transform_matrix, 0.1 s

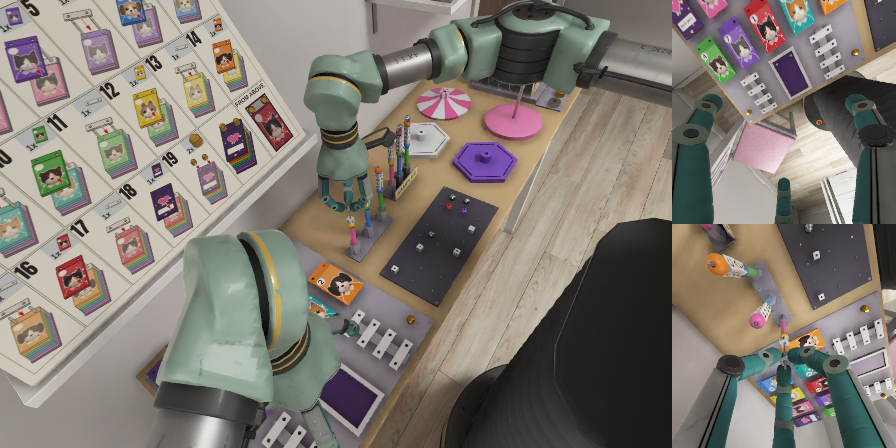R 599 -34 172, 0 6 -100, -52 85 5, 11, tips 0 -13 147, 12 7 146, -12 7 147. L 420 270 257, 0 0 -100, 0 -100 0, 142, tips 0 82 147, 71 -41 147, -71 -41 147. Camera 282 303 699, 45 -42 -79, -79 -59 -14
right matrix: -0.856 -0.517 -0.001 0.599 -0.516 0.855 0.058 -0.034 -0.029 0.050 -0.998 0.172; gripper: 0.011; thumb: 0.000 -0.013 0.147; index: 0.012 0.007 0.146; middle: -0.012 0.007 0.147
left matrix: 1.000 0.000 -0.002 0.420 0.000 -1.000 -0.001 0.270 -0.002 0.001 -1.000 0.257; gripper: 0.142; thumb: 0.000 0.082 0.147; index: 0.071 -0.041 0.147; middle: -0.071 -0.041 0.147

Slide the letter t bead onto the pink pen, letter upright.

right matrix: -0.855 -0.518 -0.001 0.598 -0.516 0.851 0.095 -0.034 -0.048 0.082 -0.995 0.145; gripper: 0.000; thumb: 0.000 -0.008 0.144; index: 0.009 0.005 0.144; middle: -0.008 0.003 0.144
left matrix: 1.000 0.000 -0.001 0.420 0.000 -1.000 0.000 0.270 -0.001 0.000 -1.000 0.257
